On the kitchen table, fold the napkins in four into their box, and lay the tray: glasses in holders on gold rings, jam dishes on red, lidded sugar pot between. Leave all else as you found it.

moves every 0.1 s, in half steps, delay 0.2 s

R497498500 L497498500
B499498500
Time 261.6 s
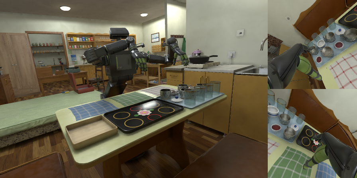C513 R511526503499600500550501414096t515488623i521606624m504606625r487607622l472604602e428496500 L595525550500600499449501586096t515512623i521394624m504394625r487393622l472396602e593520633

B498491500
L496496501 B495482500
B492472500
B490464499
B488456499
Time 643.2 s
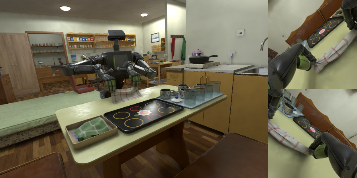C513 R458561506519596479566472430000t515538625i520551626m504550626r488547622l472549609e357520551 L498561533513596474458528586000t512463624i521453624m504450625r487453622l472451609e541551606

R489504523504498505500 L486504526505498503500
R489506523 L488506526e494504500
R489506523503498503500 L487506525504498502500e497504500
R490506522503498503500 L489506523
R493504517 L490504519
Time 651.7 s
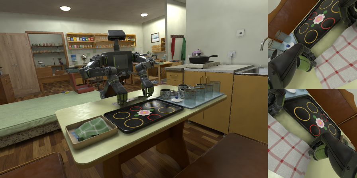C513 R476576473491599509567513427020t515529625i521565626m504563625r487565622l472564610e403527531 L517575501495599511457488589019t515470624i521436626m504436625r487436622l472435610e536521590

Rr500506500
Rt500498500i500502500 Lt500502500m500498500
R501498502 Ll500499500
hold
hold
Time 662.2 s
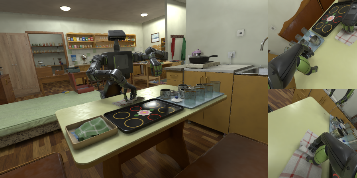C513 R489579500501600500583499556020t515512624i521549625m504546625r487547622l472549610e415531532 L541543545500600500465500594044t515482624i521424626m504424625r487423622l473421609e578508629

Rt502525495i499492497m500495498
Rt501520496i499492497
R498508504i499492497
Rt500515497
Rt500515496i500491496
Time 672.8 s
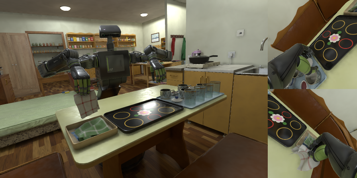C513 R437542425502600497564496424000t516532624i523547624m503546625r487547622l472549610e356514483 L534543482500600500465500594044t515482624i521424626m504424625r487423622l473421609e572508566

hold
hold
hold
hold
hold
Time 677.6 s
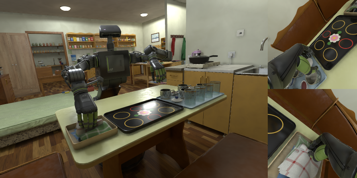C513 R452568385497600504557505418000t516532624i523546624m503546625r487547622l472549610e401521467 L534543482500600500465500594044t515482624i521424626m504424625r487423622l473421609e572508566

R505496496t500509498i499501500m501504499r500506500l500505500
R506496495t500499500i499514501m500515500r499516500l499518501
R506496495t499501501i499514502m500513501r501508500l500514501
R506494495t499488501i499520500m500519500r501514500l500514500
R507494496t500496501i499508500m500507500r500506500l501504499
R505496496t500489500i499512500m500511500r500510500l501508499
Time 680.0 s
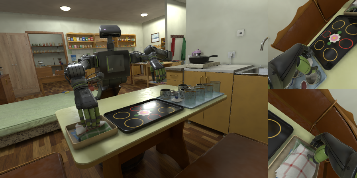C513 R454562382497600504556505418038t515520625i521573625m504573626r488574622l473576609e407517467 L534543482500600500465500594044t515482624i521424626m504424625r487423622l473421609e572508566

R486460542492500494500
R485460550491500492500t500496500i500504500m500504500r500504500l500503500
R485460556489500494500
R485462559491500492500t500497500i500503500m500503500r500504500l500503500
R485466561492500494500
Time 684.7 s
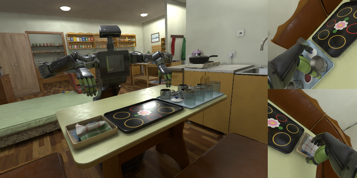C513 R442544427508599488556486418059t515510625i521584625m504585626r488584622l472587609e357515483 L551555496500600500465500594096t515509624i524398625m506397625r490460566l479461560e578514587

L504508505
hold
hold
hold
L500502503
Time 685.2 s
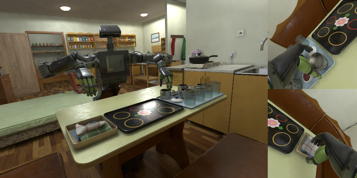C513 R442544427508599488556486418059t515510625i521584625m504585626r488584622l472587609e357515483 L553559498500600500465500594096t515509624i524398625m506398626r490460566l479461560e578515590

L500508503
L500518503e499502498
L500526500e500502500
L500528500
R500498503 L500528500
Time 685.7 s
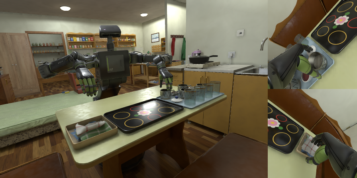C513 R442544427508599488556486418059t515510625i521584625m504585626r488584622l472587609e357515483 L553562498500600500465500594096t515509624i524398625m506398626r490460566l479461560e578516590

L500520503
L501512502
hold
L498500501
hold
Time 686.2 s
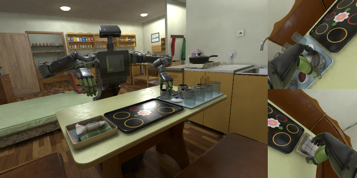C513 R442544427508599488556486418059t515510625i521584625m504585626r488584622l472587609e357515483 L553568497500600500465500594096t515509624i524398625m506398626r490460566l479461560e578518590

Lt500495500i500506500m500504500
hold
Lt500495500i500505500m500504500
Lt500495500i500505500m500504500
Lt500495500i500505500m500504500
Lt500495500i500505500m500505500
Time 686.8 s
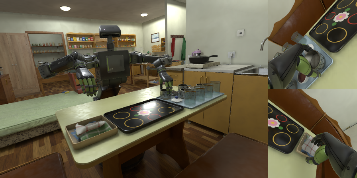C513 R442544427508599488556486418059t515510625i521584625m504585626r488584622l472587609e357515483 L553568497500600500465500594085t515503624i524404625m506402626r490460566l479461560e578518590

Lt500495500i500499500m500505500
Lt500495500m500505500
Lt500495500m500505500
Lt500499500i500501500m500500499
Lt500491500i499506500m500504499r500500499l500500499
Lt500482499i499510500m500509499r500500497l500500497
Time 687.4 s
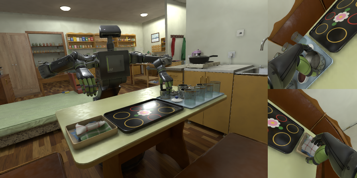C513 R442544427508599488556486418059t515510625i521584625m504585626r488584622l472587609e357515483 L553568497500600500465500594073t516496624i524407625m506408625r490460566l479461560e578518590

Lt501476498i499512500m500512499
Lm500512499r500500497l501500497
Lt501475498i499513500m500515499r500500497l501499497
Lr500500497
Lr500500497l500500498
Lr500500497l500500498
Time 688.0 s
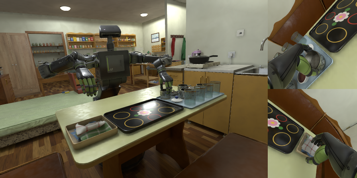C513 R442544427508599488556486418059t515510625i521584625m504585626r488584622l472587609e357515483 L553568497500600500465500594069t515494624i524411625m506410625r490460561l479460555e578518590

hold
hold
L498492501r500499498l500499498
L498484501
L497474500
L497466500r499499499l500499499
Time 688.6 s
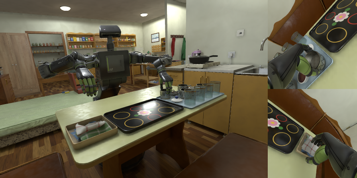C513 R442544427508599488556486418059t515510625i521584625m504585626r488584622l472587609e357515483 L553567497500600500465500594069t515494624i524411625m506410625r491460558l479460552e578518590

L496460498
L494460500
L494470500r500498499
L497480500
L500488500
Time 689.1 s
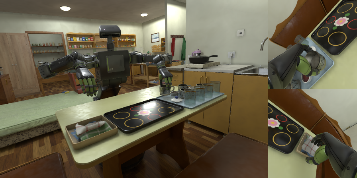C513 R442544427508599488556486418059t515510625i521584625m504585626r488584622l472587609e357515483 L552558497500600500465500594069t515494624i524411625m506410625r490459556l478458551e578515588

hold
hold
hold
B500500496
B500500486
B500500470
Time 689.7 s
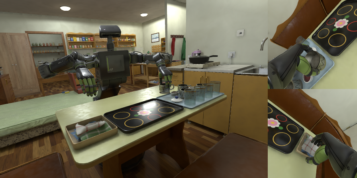C513 R442544427508599488556486418059t515510625i521584625m504585626r488584622l472587609e357515483 L551556496500600500465500594069t515494624i524411625m506410625r490457556l478458550e578514588

B500500455
B500500443
B500500434
B500500429
B500500428
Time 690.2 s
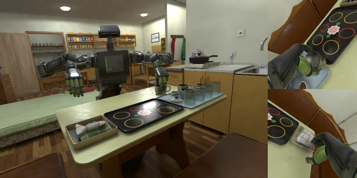C513 R423544429506599488545486412060t515510625i521584625m504585626r488584622l472587609e345515495 L540557484500600500477500597069t515494624i524411625m506410625r490457556l478458550e578514572

B500500431
B500500437
B500500448
B500500461
B500500476
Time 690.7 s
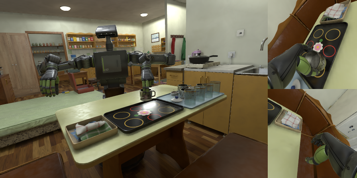C513 R382544441503599486519486403060t515510625i521584625m504585626r488584622l472587609e324515528 L510557462500600500505500600069t515494624i524411625m506410625r490457556l478458550e570514534

hold
hold
hold
hold
hold
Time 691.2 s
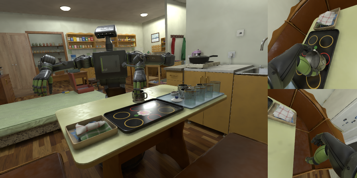C513 R374544445502599486513486402060t515510625i521584625m504585626r488584622l472587609e322515533 L503557459500600500511500599069t515494624i524411625m506410625r490457556l478458550e568514529

L499498496
L498498486
L495498470
L493498458
L489498445
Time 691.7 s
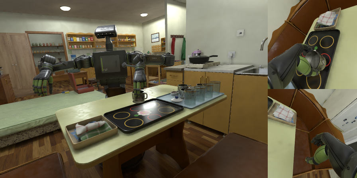C513 R374544445502599486513486402060t515510625i521584625m504585626r488584622l472587609e322515533 L502557455500600500511500599069t515494624i524411625m506410625r490457556l478458550e566515527

L490498437
L487500434
L487500434
L489500435497502500500
L491500436e457498463
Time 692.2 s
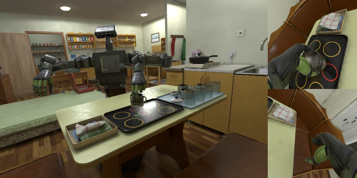C513 R374544445502599486513486402060t515510625i521584625m504585626r488584622l472587609e322515533 L500557440500600501511499599069t515494624i524411625m506410625r490457556l478458550e559516519

L491502441e460492466
L491504447e461500471
L492508454e461508473
L492508454e460504476
L493510456497502500500e462504478
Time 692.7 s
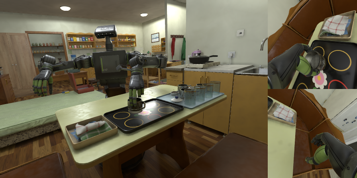C513 R374544445502599486513486402060t515510625i521584625m504585626r488584622l472587609e322515533 L497559424500600500512500599069t515494624i524411625m506410625r490457556l478458550e548515509

L493510458e460500476
L494508463500502500500e460500479
L496504469
L497502479
L499500487
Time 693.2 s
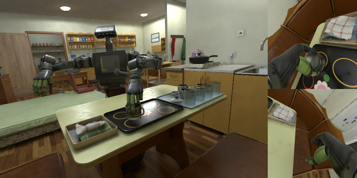C513 R374544445502599486513486402060t515510625i521584625m504585626r488584622l472587609e322515533 L495562412500600501513499599069t515494624i524411625m506410625r490457556l478458550e537516503

hold
hold
hold
L501500502
L502504499
L500508497
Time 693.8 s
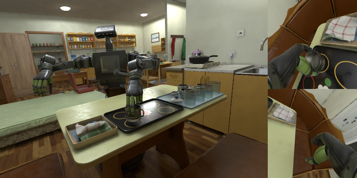C513 R374544445502599486513486402060t515510625i521584625m504585626r488584622l472587609e322515533 L494562410500600500513500599069t515494624i524411625m506410625r490457556l478458550e534516501

L502508499
L503508500
L503508500
L501508502
L501506502
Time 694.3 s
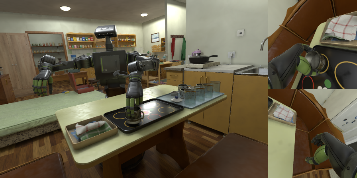C513 R374544445502599486513486402060t515510625i521584625m504585626r488584622l472587609e322515533 L494565409500600500513500599069t515494624i524411625m506410625r490457556l478458550e533517501

L503504503
L503502503
L503502503
L501502502
L501502502
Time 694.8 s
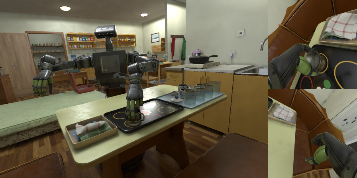C513 R374544445502599486513486402060t515510625i521584625m504585626r488584622l472587609e322515533 L494567409500600500513500599069t515494624i524411625m506410625r490457556l478458550e532519501

L501504502
L501498502
hold
hold
hold
hold
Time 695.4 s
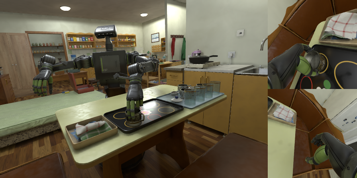C513 R374544445502599486513486402060t515510625i521584625m504585626r488584622l472587609e322515533 L494567409500600500513500599069t515494624i524411625m506410625r490457556l478458550e532519501

hold
Lt501477498i499510500m500512499
Lt500489500i500505500m500505500
Lt500501500i500499500m500499500
Lt500503500i500497500m500498500
Lt500504500i500496500m500496500
Lt500513500i500488500m500487500r500501502l500501501
Li500491500m500490500r500502506l500502505
Lt500507500m500495500r500501505l500501504
Lr500501503l501501506
L501494502r500502504
L501490502l501501504
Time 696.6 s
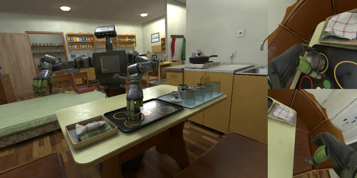C513 R374544445502599486513486402060t515510625i521584625m504585626r488584622l472587609e322515533 L494567409500600500513500599095t515508624i524399625m506398626r490459561l478460555e532519501

L500480503r500501503l500500502
L501470504r500500502
L505462506
L509462511r500499501
L520466523
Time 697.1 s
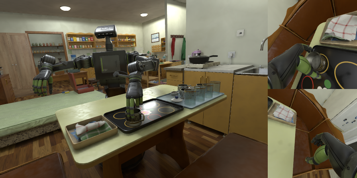C513 R374544445502599486513486402060t515510625i521584625m504585626r488584622l472587609e322515533 L494564409500600500513500599095t515508624i524399625m506398626r490461565l479461559e533517501

L532470536
L548478551
L558484566
L563488572
L563488572e574496560
